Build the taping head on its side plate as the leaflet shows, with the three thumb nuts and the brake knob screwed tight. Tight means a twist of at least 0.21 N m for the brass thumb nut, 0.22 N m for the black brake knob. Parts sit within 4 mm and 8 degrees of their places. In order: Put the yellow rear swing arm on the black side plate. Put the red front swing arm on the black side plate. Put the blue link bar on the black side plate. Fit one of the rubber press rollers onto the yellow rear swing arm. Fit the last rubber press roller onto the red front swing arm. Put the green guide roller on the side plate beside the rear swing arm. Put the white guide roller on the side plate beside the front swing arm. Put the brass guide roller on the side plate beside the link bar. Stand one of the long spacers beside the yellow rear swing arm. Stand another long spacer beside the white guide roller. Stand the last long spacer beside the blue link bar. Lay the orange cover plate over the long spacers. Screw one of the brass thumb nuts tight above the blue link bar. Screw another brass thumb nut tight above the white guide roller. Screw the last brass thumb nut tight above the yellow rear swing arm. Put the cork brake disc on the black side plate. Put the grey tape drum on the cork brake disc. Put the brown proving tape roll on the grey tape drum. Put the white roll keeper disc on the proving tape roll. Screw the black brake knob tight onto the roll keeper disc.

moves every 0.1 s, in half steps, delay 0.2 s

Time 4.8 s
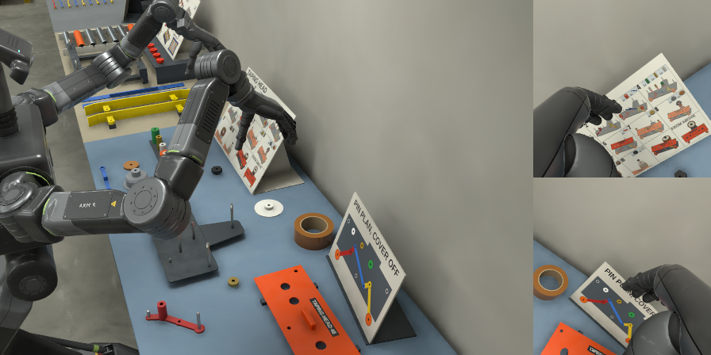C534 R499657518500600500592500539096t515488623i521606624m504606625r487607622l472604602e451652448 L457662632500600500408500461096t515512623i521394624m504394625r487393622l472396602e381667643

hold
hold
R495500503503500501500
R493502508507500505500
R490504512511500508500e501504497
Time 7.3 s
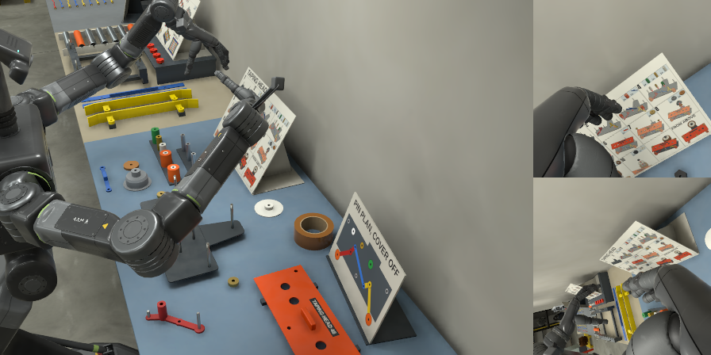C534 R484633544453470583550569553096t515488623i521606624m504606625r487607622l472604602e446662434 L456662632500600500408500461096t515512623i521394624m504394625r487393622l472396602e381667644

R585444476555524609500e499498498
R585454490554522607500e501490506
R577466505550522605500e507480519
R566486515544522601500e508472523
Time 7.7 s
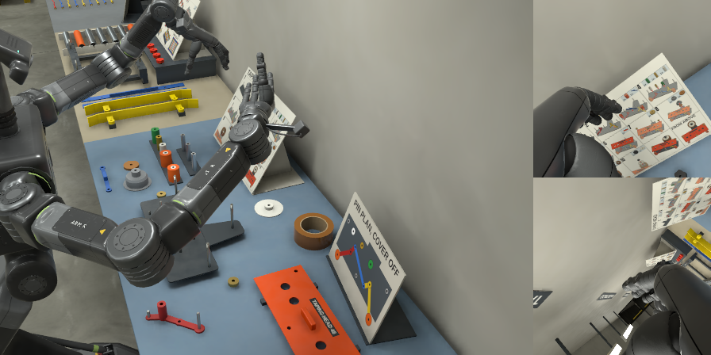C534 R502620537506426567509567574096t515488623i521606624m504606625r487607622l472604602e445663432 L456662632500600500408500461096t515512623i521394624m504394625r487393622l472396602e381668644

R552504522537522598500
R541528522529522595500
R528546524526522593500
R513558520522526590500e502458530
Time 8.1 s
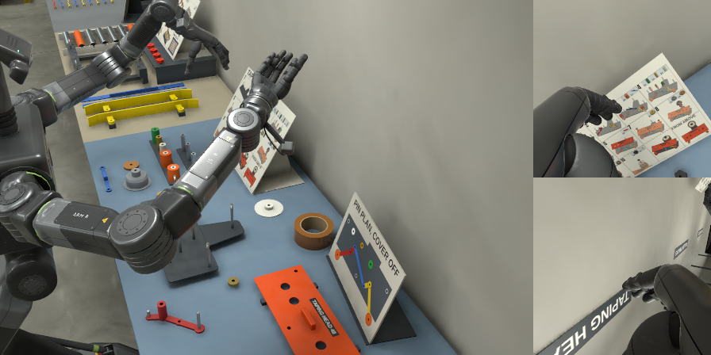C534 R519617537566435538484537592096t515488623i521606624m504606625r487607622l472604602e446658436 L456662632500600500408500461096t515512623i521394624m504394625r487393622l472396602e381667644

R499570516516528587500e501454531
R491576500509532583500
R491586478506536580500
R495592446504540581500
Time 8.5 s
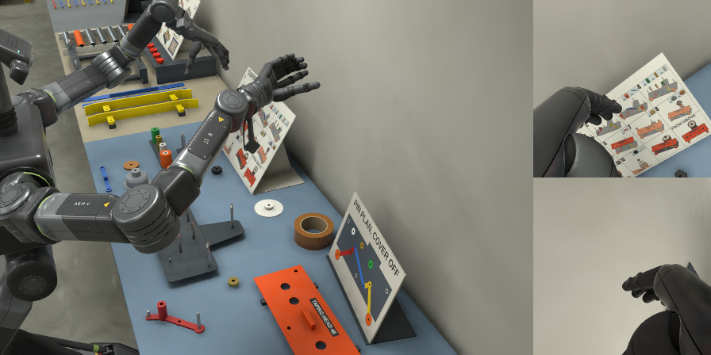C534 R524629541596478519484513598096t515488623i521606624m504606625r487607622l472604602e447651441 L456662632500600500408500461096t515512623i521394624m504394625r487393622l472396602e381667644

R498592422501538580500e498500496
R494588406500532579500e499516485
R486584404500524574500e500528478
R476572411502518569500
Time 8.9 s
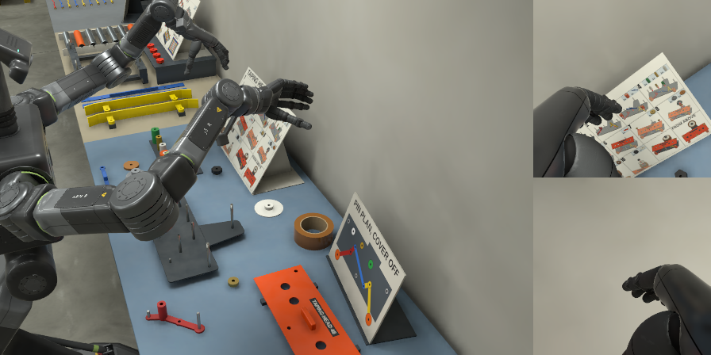C534 R523651531592538492507505600096t515488623i521606624m504606625r487607622l472604602e447648443 L456662632500600500408500461096t515512623i521394624m504394625r487393622l472396602e381667644

R465562419503510566500
R457550430506504563500
R451540440507500557500
R450528447508496550500e497524481
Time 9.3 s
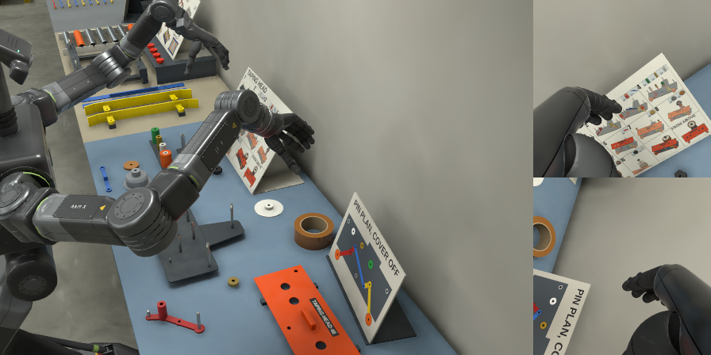C534 R518668513562577482516510598096t515488623i521606624m504606625r487607622l472604602e446652438 L456662632500600500408500461096t515512623i521394624m504394625r487393622l472396602e381667644

R448520453508494545500e498524483
R451512458508490541500
R455504465510490536500
R457500470509490531500
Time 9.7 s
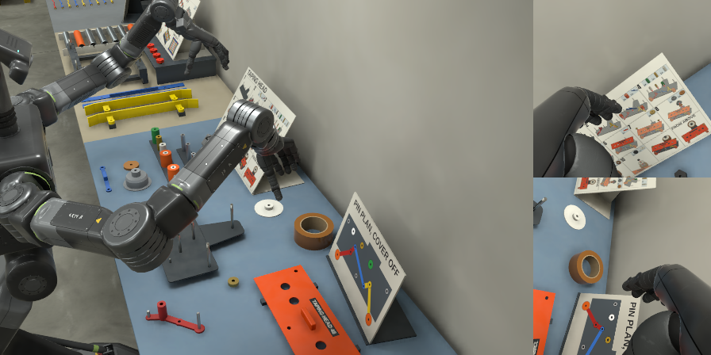C534 R507676502531594488510510599096t515488623i521606624m504606625r487607622l472604602e444657433 L456662632500600500408500461096t515512623i521394624m504394625r487393622l472396602e381667644

R464498474509490527500
R468494478508490520500
R475494482507492517500
R479494486505494513500
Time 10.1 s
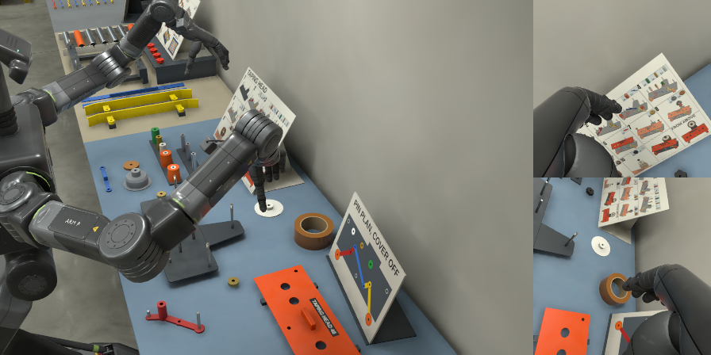C534 R499677496510599496501504600096t515488623i521606624m504606625r487607622l472604602e443660430 L456662632500600500408500461096t515512623i521394624m504394625r487393622l472396602e381667644

R485496492503496510500
R491496496
hold
hold
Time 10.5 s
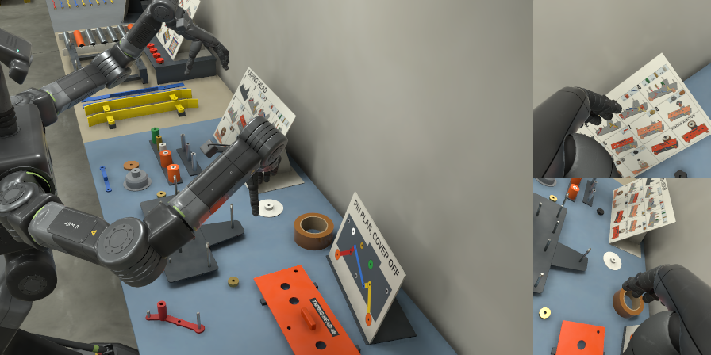C534 R494676493500600500496500600096t515488623i521606624m504606625r487607622l472604602e443661428 L456662632500600500408500461096t515512623i521394624m504394625r487393622l472396602e381667644

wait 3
R495496503
hold
hold
R496496500
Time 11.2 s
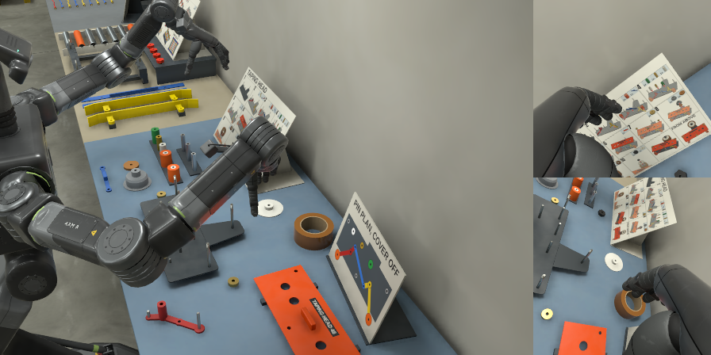C534 R494676492500600500496500600096t515488623i521606624m504606625r487607622l472604602e443661428 L456662632500600500408500461096t515512623i521394624m504394625r487393622l472396602e381667644

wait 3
Li501500500r500505501
Lm501500500r500528499l501515506
Li502500500m502500500r501560478l505546502
Lr502558452l507563477
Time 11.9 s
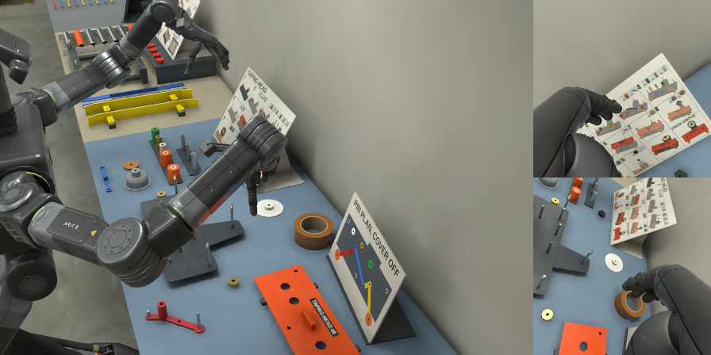C534 R494676493500600500496500600096t515488623i521606624m504606625r487607622l472604602e442661428 L456662632500600500408500461096t515512623i521394624m504394625r488394622l472396602e381667644

Lr504532448l506546454
Lr502507468l503516460
Ll501500482
Lr500500498l500498495
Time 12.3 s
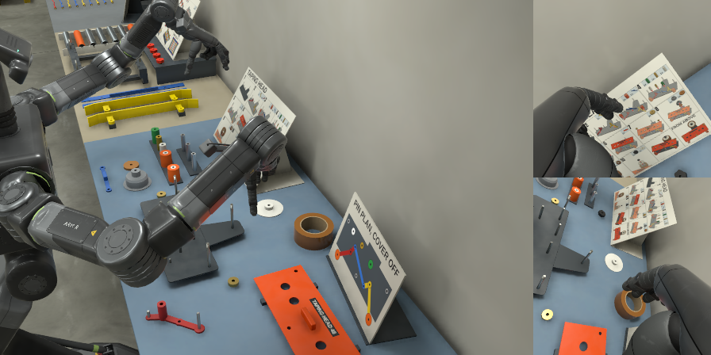C534 R494676493500600500496500600096t515488623i521606624m504606625r487607622l472604602e442661428 L456662632500600500408500461096t515512623i523395624m506394625r490460578l478461582e381667644

Lr500500499l500500496
Ri501500500r500495501 Ll500500497
Rm501500500r500472499l501485506
Ri502500500m502500500r501440477l505454502
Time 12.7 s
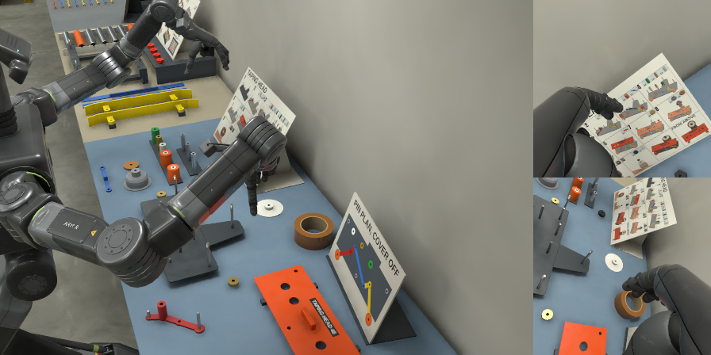C534 R494676493500600500496500600096t515488623i521606624m504606625r487607622l472604602e442661428 L456662632500600500408500461096t515512623i523394624m506394625r490460567l478461562e381667644

Rr502442452l507437477
Rr505468448l506454454
Rr502494469l504483459
Rr500500490l501500481
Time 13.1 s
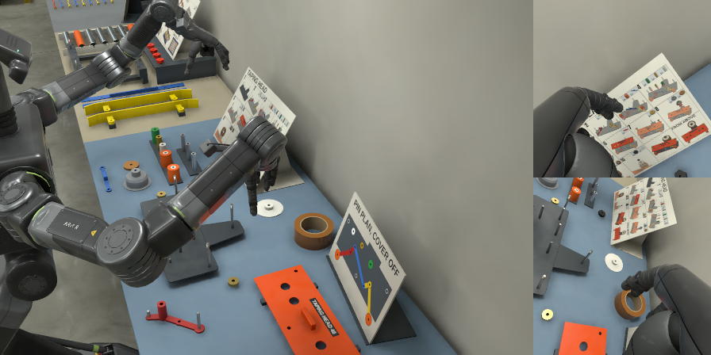C534 R494676493500600500496500600096t515488623i523605624m506606625r489547598l475556602e442661428 L456662632500600500408500461096t515512623i523394624m506394625r490460566l478461560e381667644

Rr500500498l500502495
R497504495t500504501i500493501m500496500r500500499l500501497 L488502499500506500500t500496501i501507501m500504500
R497518477500502500500t500510501i500487501m500490500 L468510499499520498500t500490501i501513501m500510500e469508523
R497538454500506500500t500511501i501486501m500488500r500500499 L444520497497536499500t500489501i500514501m500512500e443518539
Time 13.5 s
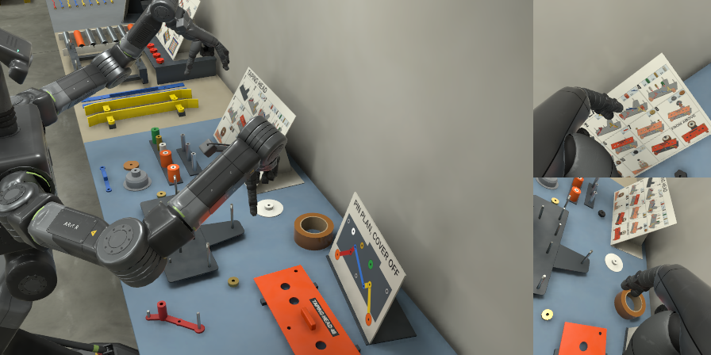C534 R494676493500600500496500600096t515488623i523606624m506606625r490540567l479539562e442661428 L456662632500600500408500461096t515512623i523394624m506394625r490460566l478461560e381667644

R494554436502508499500t500512500i501489500m500488500 L422528498497550499500t500488500i500512500m500512500e428532544
R492568421500510500500t500512500i500489500m500488500 L405534495496562500500t500488500i500511500m500512500
R494578406500510500500t500512500i500489500m500488500 L395538494496570500500t500488500i500511500m500512500
R497590398500512500500t500511500i500496500m500489500 L392544496494574501500t500487500i500511500m500512500
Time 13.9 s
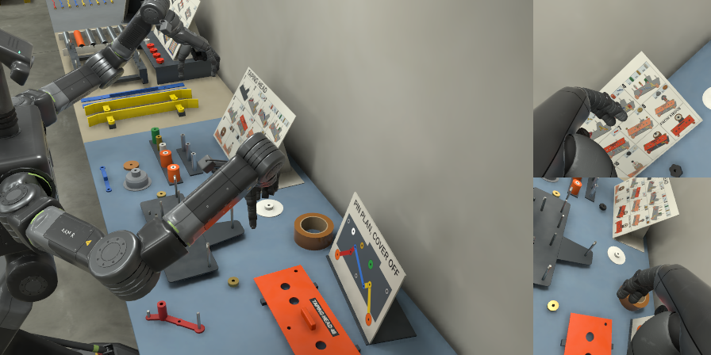C534 R494683485500600500499500600077t515500624i524590626m506594625r490540566l478539560e439665422 L447666631500600499402500482076t515500624i524411626m506407625r490460566l478461560e372671650

R498594393500512500500t500505500i500496500m500495500 L391544498494576501500t500489500i500505500m500512500
R496594392500512500500t500503500m501496500 L392542500495576503500t500491500i500505500m500505500
R495594390500512500500t500503500i500497500 L390542501495576503500t500498500m500505500
R495592395499512498500t499500500i500499500m500499500 L390542505496576505500t500498500i500503500
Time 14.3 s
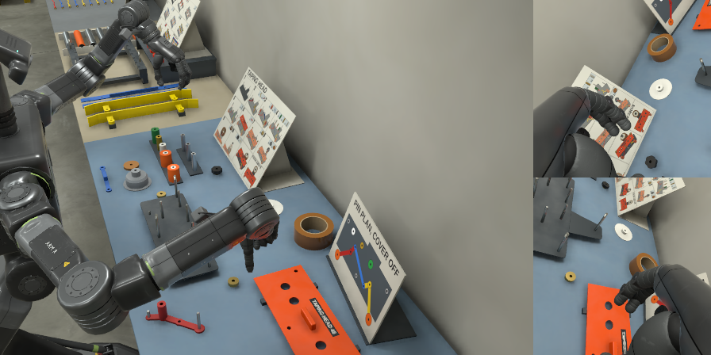C534 R493700465500600500507500600053t515513624i524581626m506580625r490540566l478539560e428672411 L427674630499600497405500531047t515484624i524423626m506422625r490460566l478461560e354681657

R497590403499512498500t500503500i500498500m500498500 L389544508496578505500t500497499i500503499m500504499r500500499l501500499e420512506
R498586418500510500500t500501500i500500499m499500500 L391544512496578505500t499500500i500501500m501500500r500499500e414496504
R499584437500510500500 L390544514496578505500t500499500e421492500
R498580458500508500500i500501500m500501500 L392546518497578506500i500499500e431494498
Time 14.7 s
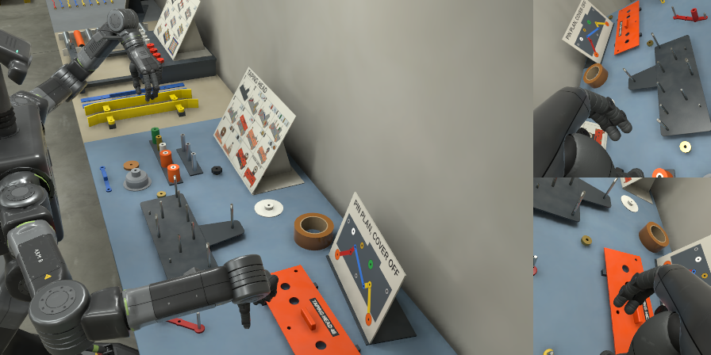C534 R492719444500600500515500599049t515515624i524578626m506578625r490540566l478539560e418675404 L405683630495600496433500574038t515480624i524427625m506427625r490460566l479461560e338687659

R499572476499506498500 L393546520498578505500
R500558487499506498500 L405542520498570505500
R500532496 L435528514498548505500e457476495
R499516498t500499500 L460522510500532504500e469478496
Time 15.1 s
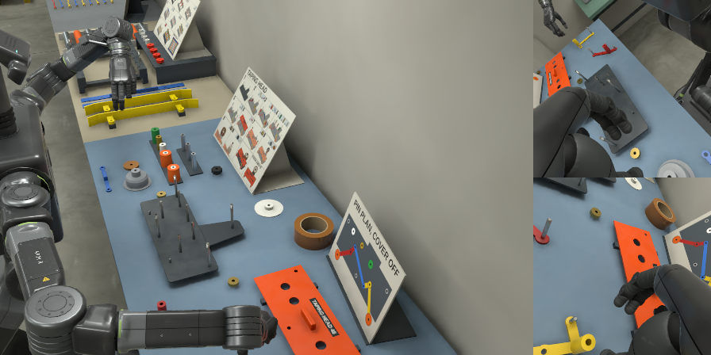C534 R492735434500600501521499598048t515516624i524578625m506579625r490540566l478539560e415677403 L384692633491600498479500598038t515479624i524427625m507426625r490459566l479461559e322685658

R500508500 L472518508501522502500e480476497
R501508502 L476518506501522502500e478476498
R501506502 L476518506499520503500e478476498
R501506502 L476516506499520503500e480478497
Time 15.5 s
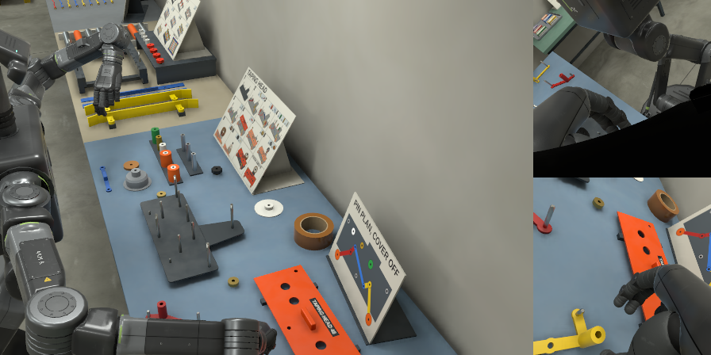C534 R492740433501600501522499597048t515515624i524578625m506579625r490540566l478539560e415677402 L373697635489599501506500600038t515479624i524427625m507426625r490459566l479461559e315680657

R501506502e503498501 L475518508501520502500e481478494
L479524507501522502500e486486498
R500502500 L482534505500524500500e493496499
L486538503499526503500
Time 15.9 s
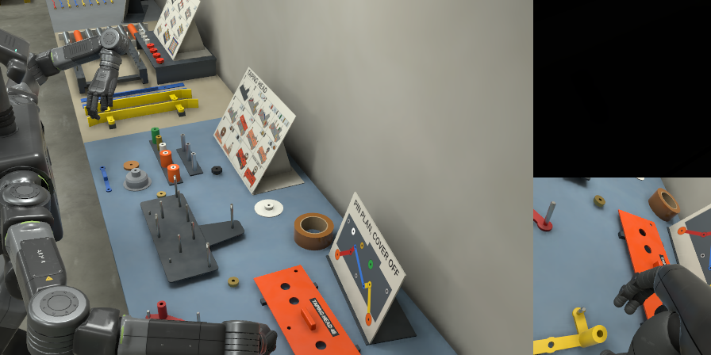C534 R492742433501600501522499597049t515515624i524578625m506579625r490540566l478539560e416677403 L368701636488599503520500598038t515479624i524427625m507426625r490459566l479461559e311675656

L486538503501528502500
R501498502 L486536503501528502500
L486548503501534502500
L493574504501550502500
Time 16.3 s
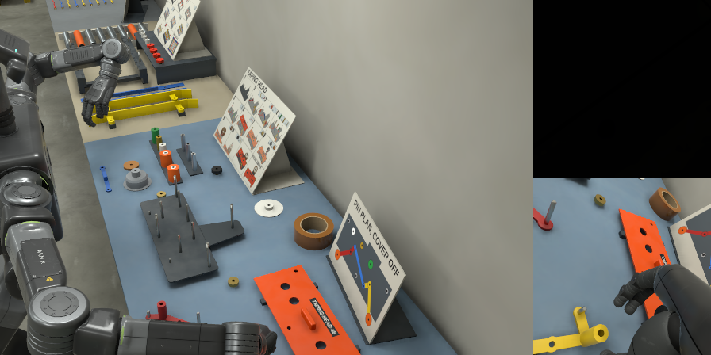C534 R492742433501600501522499597049t515515624i524578625m506579625r490540566l478539560e416677403 L365707637488599504534500594038t515479624i524427625m507426625r490459566l479461559e310675656

L496602502502566504500e535514511
L500612500502572504500
L500606500504570503500e544510511
L499596498504564503500e544492511
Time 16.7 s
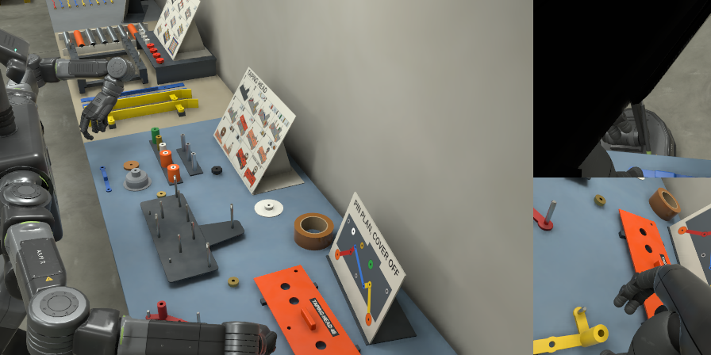C534 R492742433501600501522499597049t515515624i524578625m506579625r490540566l478539560e416677403 L363722637489599510565500576038t515479624i524427625m507426625r490459566l479461559e313677657

L498584501503550501500e546472510
L498570501500528500500e539472507
L498556501
L497544499
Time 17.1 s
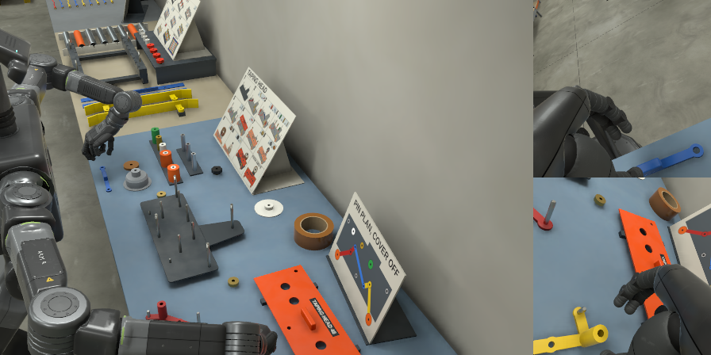C534 R492742433501600501522499597049t515515624i524578625m506579625r490540566l478539560e416677403 L363742637493598516591500542038t515479624i524427625m507426625r490459566l479461559e322676659

L496530502
L498516501
hold
hold
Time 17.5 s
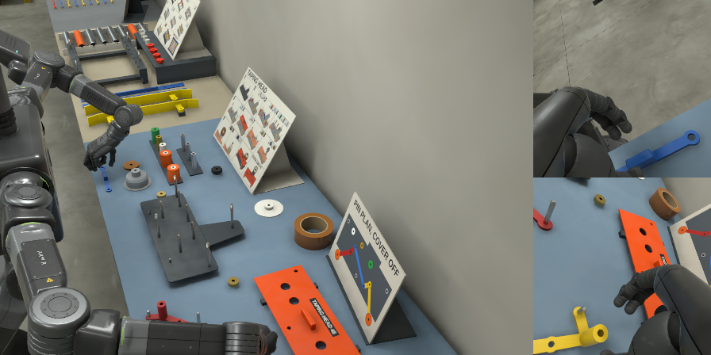C534 R492742433501600501522499597049t515515624i524578625m506579625r490540566l478539560e416678403 L363751637493598516592500538038t515479624i524427625m507426625r490459566l479461559e326675659

hold
L499498503
hold
R501498502
hold
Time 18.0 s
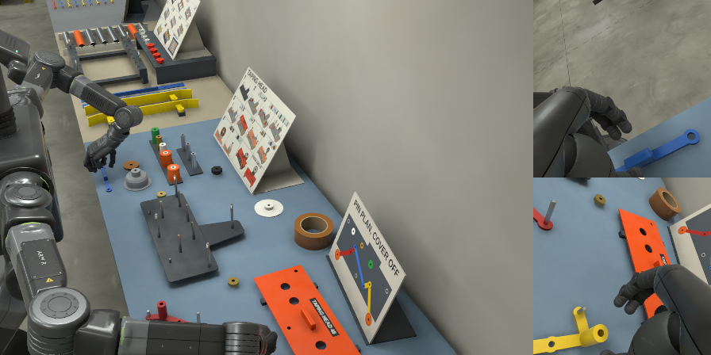C534 R492742433501600501522499597049t515515624i524578625m506579625r490540566l478539560e416678403 L363752637493599516592500538038t515479624i524427625m507426625r490459566l479461559e326675659

hold
R499524503t500502500i500498500m500498500
R499548503t500505500i500495500m500495500
R499558503i500495500m500495500
R501552502498500501500t500505500i500495500m500495500
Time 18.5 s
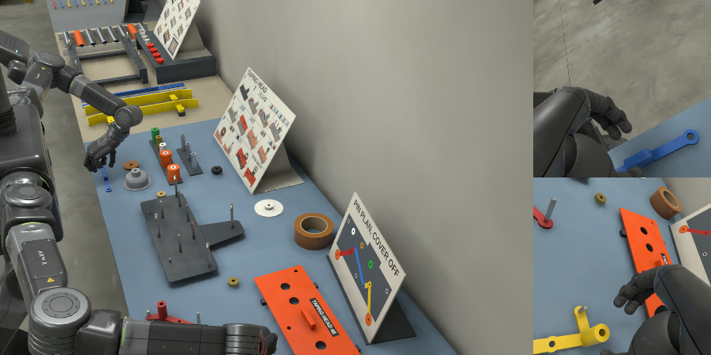C534 R492745433501600501522499598047t515516624i524577625m506578625r490540566l478539560e416678403 L363752637494599516592500538038t515479624i524427625m507426625r490459566l479461559e326675659

R500540500t500504500i500495500m500495500
R500526500t500504500i500495500m500495500
R498512501t500504500i500495500m500495500
Rt500504500i500495500m500495500
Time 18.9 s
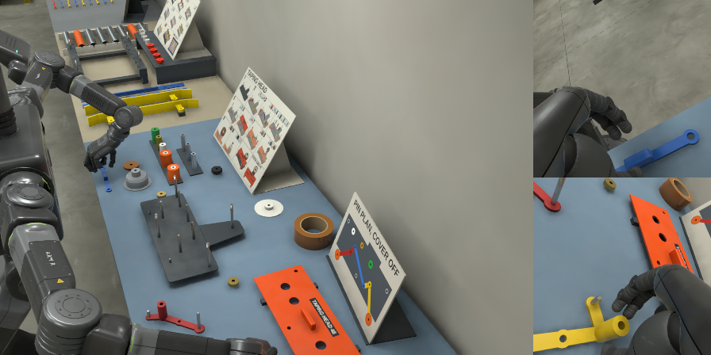C534 R492755433500600500522500598035t515521624i524571625m506572625r490540566l478539560e419680405 L363752637493599516592500538038t515479624i524427625m507426625r490459566l479461559e326675659

Rt500504500i500495500m500495500
Rt500505500i500495500m500495500
Rt500505500i500495500m500495500
Rt500505500i500495500m500495500
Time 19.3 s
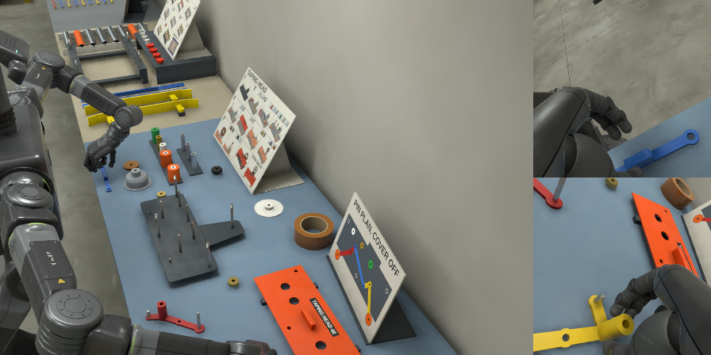C534 R492756433500600500522500597023t515526625i524564625m506564625r490540566l478539560e419681405 L363752637493599516592500538038t515479624i524427625m507426625r490459566l479461559e326675659

Rt500505500i500494500m500495500
Rt500505499i499497499m500498499
Rt501516495i498493497m500493496r500501498l501500498
Rt502526490i498489495m499489494r500500497
Rt503528488i498486494m499487493r500500497l501500497
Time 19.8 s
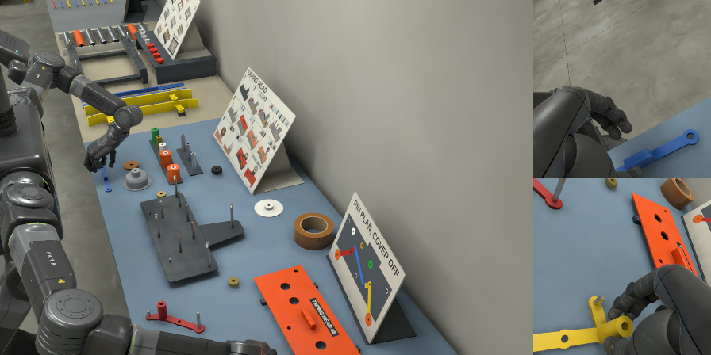C534 R492756433500600500522500597016t515529625i524560626m506560626r490540566l478539560e419681405 L363752637493599516592500538038t515479624i524427625m507426625r490459566l479461559e326675659

Rt503528489i497485495m499486494r500500497
Ri497485495r500500497l501500498
Rr500500497l500500498
Rr500500497l500500498
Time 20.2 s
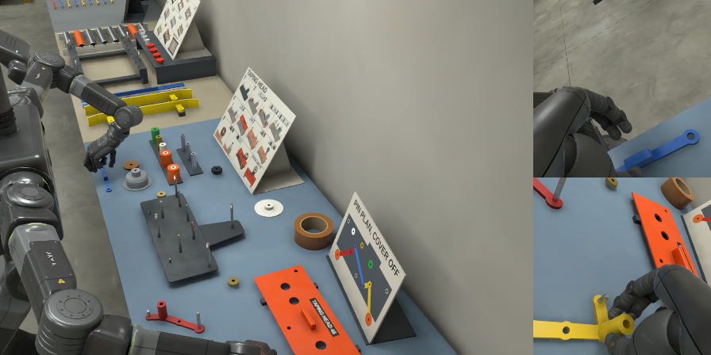C534 R492756433500600500522500597012t516533624i524560625m505560625r490540563l479539557e419681405 L363752637493599516592500538038t515479624i524427625m507426625r490459566l479461559e326675659

hold
Rr500501497l500501498
hold
hold
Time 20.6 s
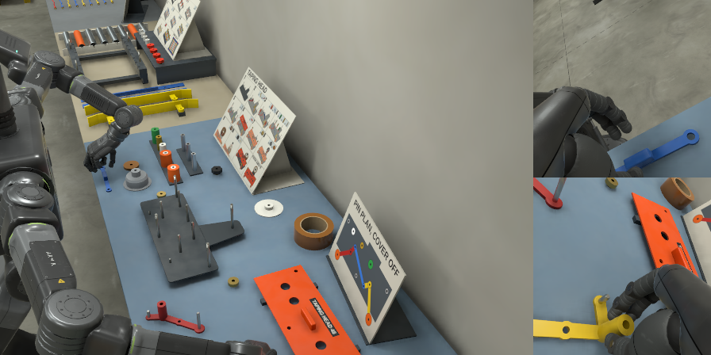C534 R492756433500600500522500597011t516533624i525559625m505559625r491540559l479540554e419681405 L363752637493599516592500538038t515479624i524427625m507426625r490459566l479461559e326675659

Rr499497501l500500499
hold
Rr500497502
Rr500498502
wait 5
